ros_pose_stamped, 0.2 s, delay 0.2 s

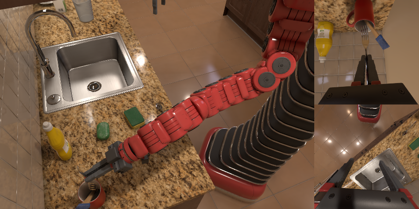R 632 4 1249, 0 0 -100, 0 100 0, 80. L 512 774 1129, 63 60 -50, -71 71 -4, 7. Camera 226 909 1784, 26 -56 -79, -91 -42 0
right_pose: {position: {x: 0.6320, y: 0.0042, z: 1.2487}, orientation: {x: 0.000, y: -1.000, z: 0.000, w: 0.001}}
right_gripper: {position: 0.0800}
left_pose: {position: {x: 0.5119, y: 0.7735, z: 1.1293}, orientation: {x: -0.342, y: 0.795, z: 0.174, w: 0.469}}
left_gripper: {position: 0.0070}

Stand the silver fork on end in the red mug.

right_pose: {position: {x: 0.6321, y: 0.0044, z: 1.2487}, orientation: {x: 0.001, y: -1.000, z: 0.000, w: 0.001}}
left_pose: {position: {x: 0.5126, y: 0.7734, z: 1.0675}, orientation: {x: -0.342, y: 0.795, z: 0.174, w: 0.469}}
left_gripper: {position: 0.0000}
